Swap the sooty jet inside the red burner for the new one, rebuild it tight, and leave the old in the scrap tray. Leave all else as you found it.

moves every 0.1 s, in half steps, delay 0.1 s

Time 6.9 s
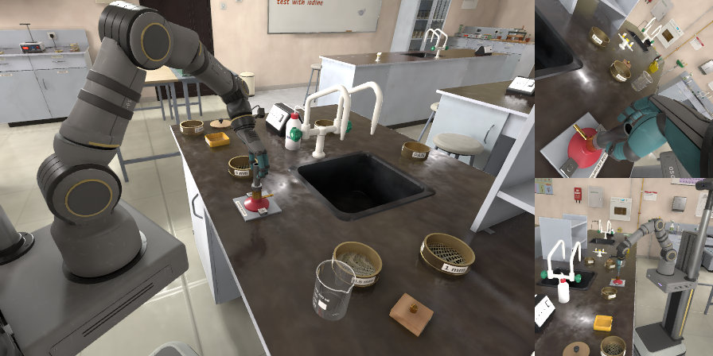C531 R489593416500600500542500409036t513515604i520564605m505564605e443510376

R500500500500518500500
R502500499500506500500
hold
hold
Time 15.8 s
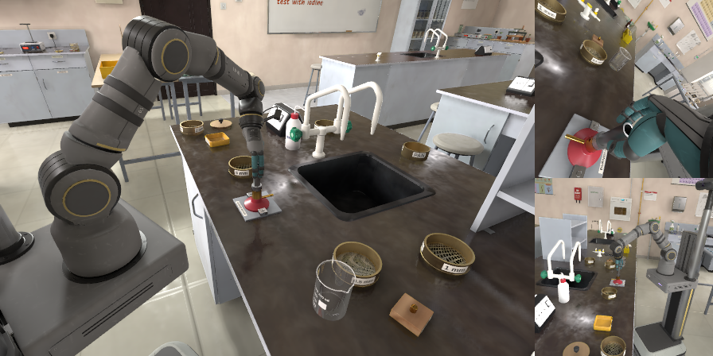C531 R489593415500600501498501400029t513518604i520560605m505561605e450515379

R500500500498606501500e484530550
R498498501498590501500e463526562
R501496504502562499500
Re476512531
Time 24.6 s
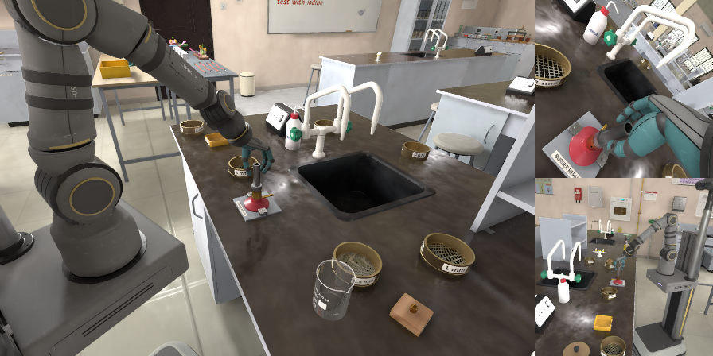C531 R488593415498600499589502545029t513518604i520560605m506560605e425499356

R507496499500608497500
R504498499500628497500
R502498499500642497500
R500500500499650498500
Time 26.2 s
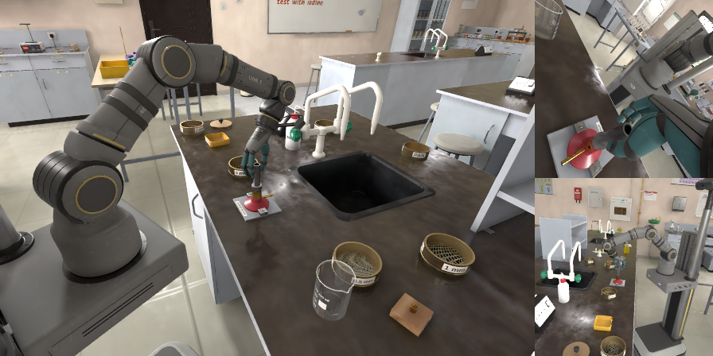C531 R489593415500600500431500427029t513518604i520560605m506560605e447522389

hold
hold
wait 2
R500498500500496500500t500506500i500495500m500495500
R500500500500490500500t500511500i500490500m500489500
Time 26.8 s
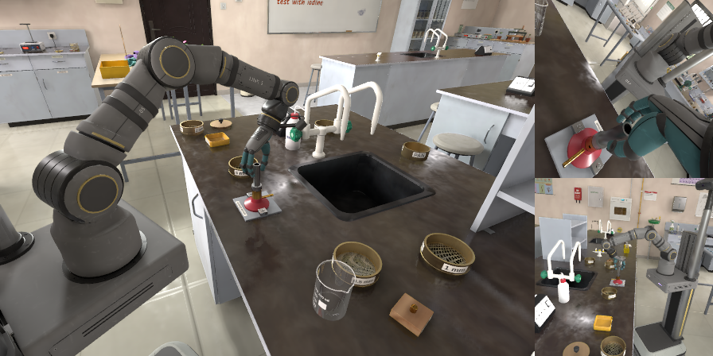C531 R489593415500600500427500431029t513518604i520560605m506560605e447523390

R499500498500478500500t500503500i499499500m500499500
R500500497500462500500t501509498i499497499m500496498
R500498497500440500500t501514495i499495498m499495497
R502496499500418500500t502518494i499492498m499492497
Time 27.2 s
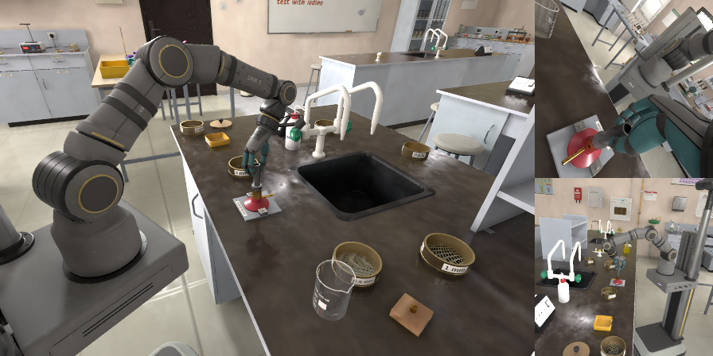C531 R489593415500600500435500424018t513525604i520555605m506555605e446522391

R499494498500392500500
R499494498500372500500i499495499m500494498
R500492497500358500500t498516494
R502492496500350500500
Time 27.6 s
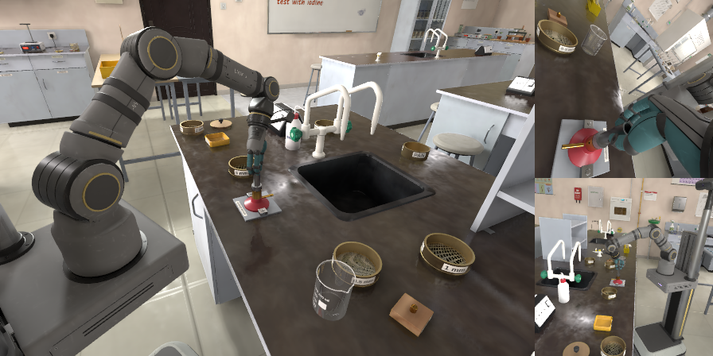C531 R489593416500600501480501402012t516527604i519552604m505551604e439518390

R503492497498346501500t495515494
R500492497499346498500
R499494498499346498500
R496494495500346500500t492513495i500499499
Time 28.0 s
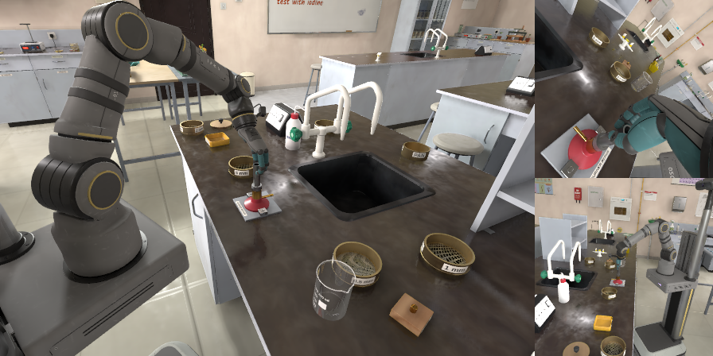C531 R490592416500600501558501418007t519530603i519548604m505551604e430508380

R496494495498346501500t496513495i500497499m500494498
R495494494500350500500t495511496m500494498
R495496491500368500500m500494498
R495496491502390499500m500494498
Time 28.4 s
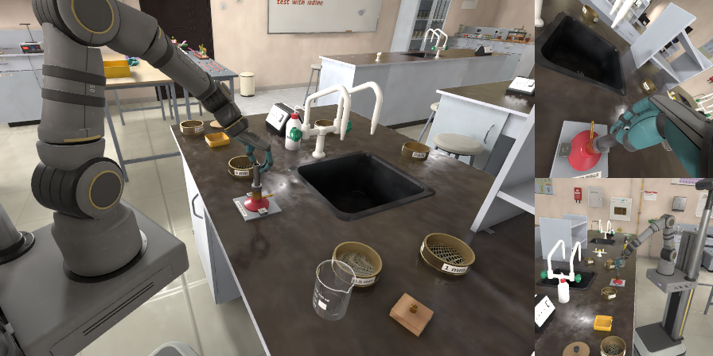C531 R490592417499600500600501498000t522537601i519547603m505550604e425499361

R496496493500408500500i500496499m500493497
R498498491500420500500t492506498m500493497
R501496492503432500500i499495499
R501496492503442500500m499492497
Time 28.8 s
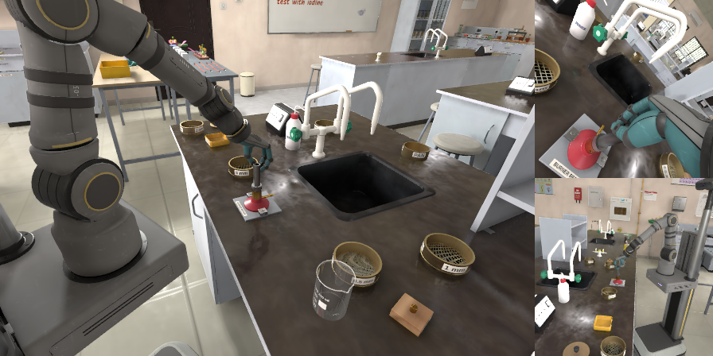C531 R489592417499600499588502548000t523542599i520547604m506550604e424498356

R504498492502450499500m499491497
R504498492502454499500i499495498
R504498492503454500500
R502496493503454500500
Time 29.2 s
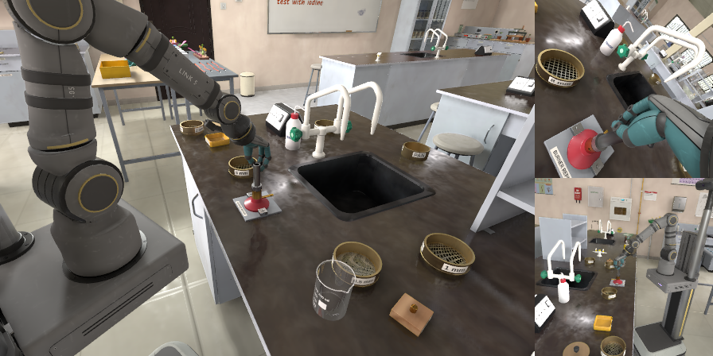C531 R489592417500600499573501568000t524542599i519548604m504549604e424498355

R502496493501442502500
R503496495504420502500
R503496495504396502500t491502500
R505496496504376502500t490500500m500493497
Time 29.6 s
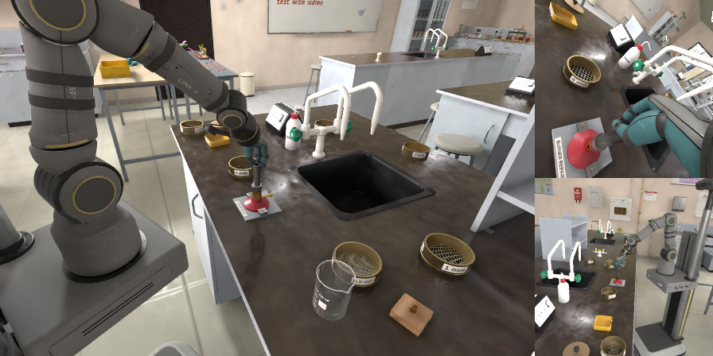C531 R488592416500600497544502590000t524544599i519548604m504549605e428499357

R506496495506360500500t490499501i500495498
R506496495504352502500t490497502i500496499m500495498
R509498492504348502500t490496502i500497499
R509502492503348503500t490495503m501498500
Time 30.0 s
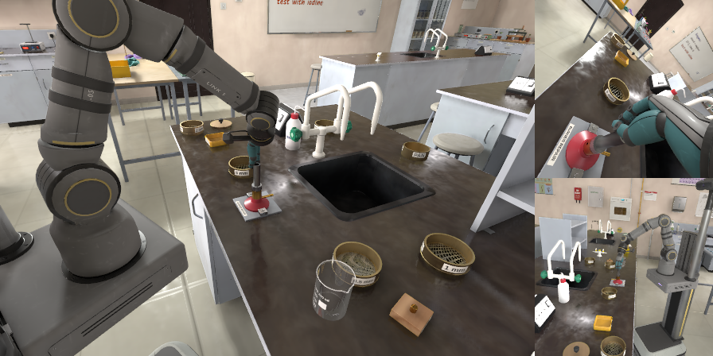C531 R488591417501600499481502598000t524544599i519549604m504547604e436502363

R511502491501348502500t489492503i500497499m501500500
R514502491500348503500t489490505i500497500
R515502493500348503500t489487505m500502501
R516502494500348503500t491479507i500498500m500504502e541564562
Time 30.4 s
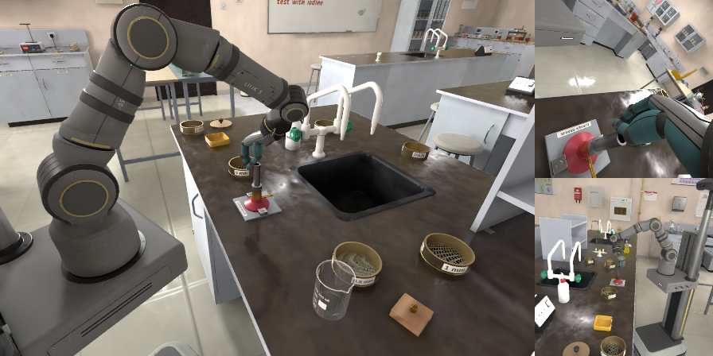C531 R486591416501600500414501552000t524547598i520552605m505546604e449511372

R517504499500352503500t489475507e523556559
R517506501498368501500t487471508e511542548
R518506503498386501500t485467508e509530529
R515508506498400501500t483463508e524520498
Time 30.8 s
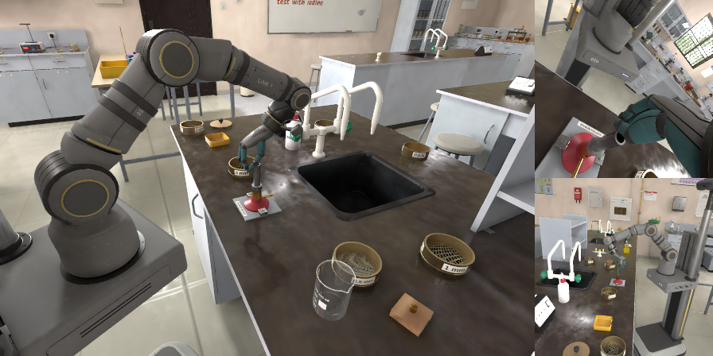C531 R487590414501600500403501475000t522547598i520553606m505549605e453519380

R513508510501422502500t481460507e533516480
R513508513503450500500t479457506e530512480
Rt479455505
Rt480454504
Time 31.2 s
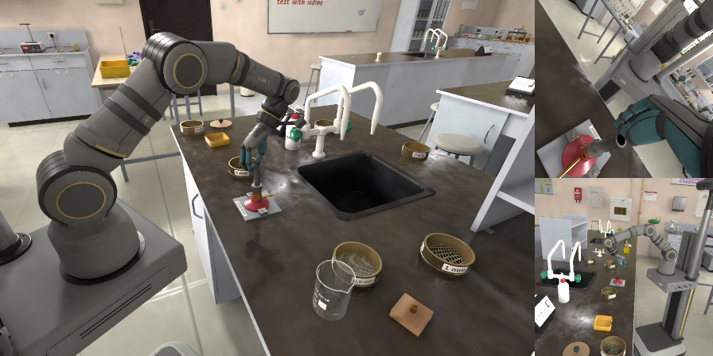C531 R488590413500600499424500434000t517547599i521553606m505549606e456520378

Rt482454504
hold
Rt483453504
R507502520
R505492519t484453504
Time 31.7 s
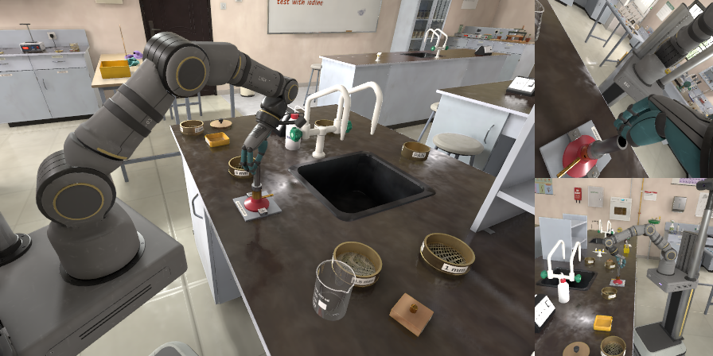C531 R488590412500600500427500431000t514546599i520552606m505550606e457520377

R504482515t484453504
R503474510500500500500t485454504
R502470506t486455504
R503462503t487456503
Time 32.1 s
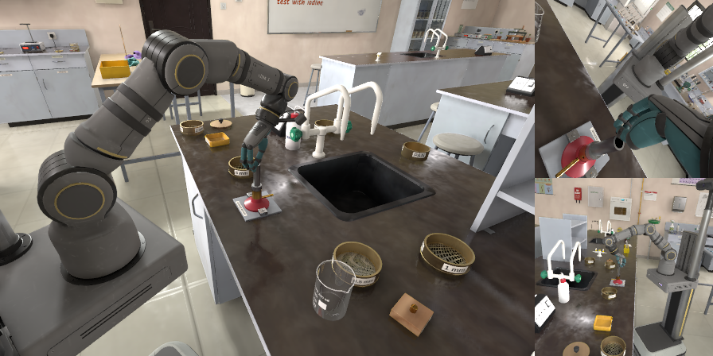C531 R488588412500600500427500431000t513541600i520550606m505550606e456519377

R500474500i500499500e498490486
Rt507511500
R499488493t511526501
Rt510526500
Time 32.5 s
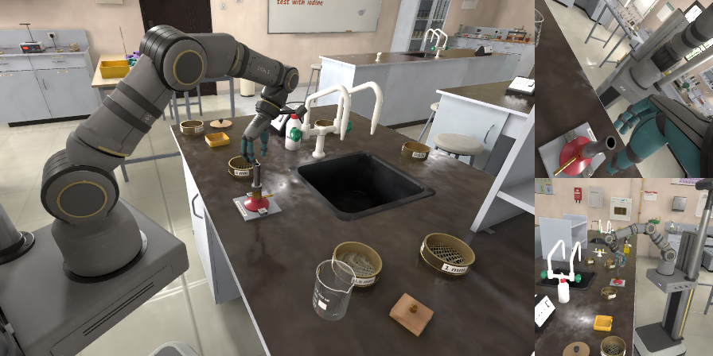C531 R488583413500600500427500431034t502503605i520549606m505550606e456517375

hold
Rt502507499
hold
hold
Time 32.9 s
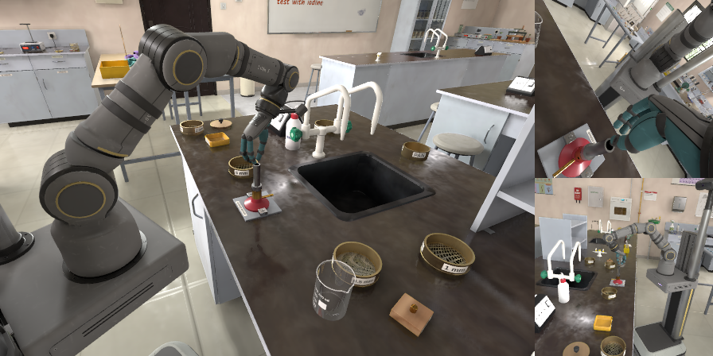C531 R488582412500600500427500431009t512528605i520549606m505550606e456517375

R502500506500512500500t501498500i500503500m500502500
R503500513500524500500t501492500i500508500m500508500
R504500517500536500500t501488500i500512500m500512500
R504500517500544500500
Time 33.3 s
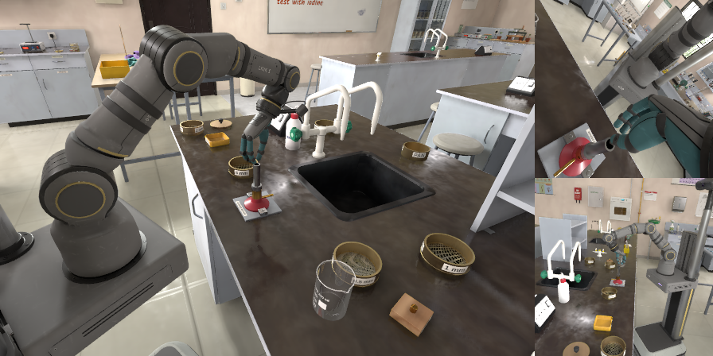C531 R488583413500600500423500437016t513525605i520554606m505554606e457518375

R503500513500548500500
R502500509500556500500
R501500504500580500500
R501500502500610500500
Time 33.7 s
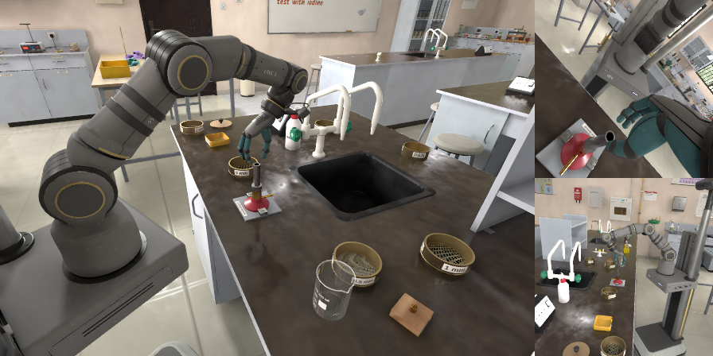C531 R488583415501600500410500456031t513517605i520561606m505562606e458519375

R501500502500634500500
R501500502501646502500
R501500502501650502500
R503500500501650502500
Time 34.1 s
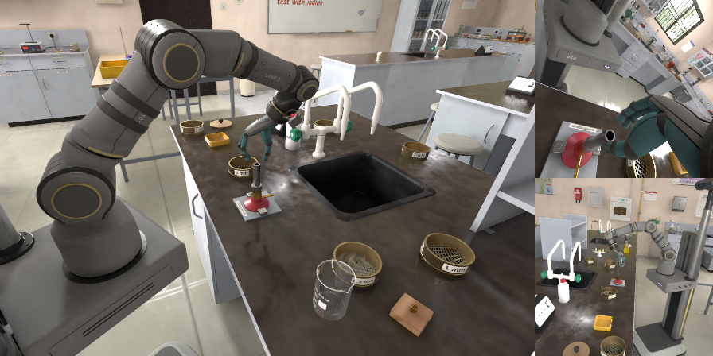C531 R489583416501600500402501519032t513517605i520561606m505562606e456514367

R503500500500650500500
R502500499500650500500
R502500499500652500500
R503500497500650500500
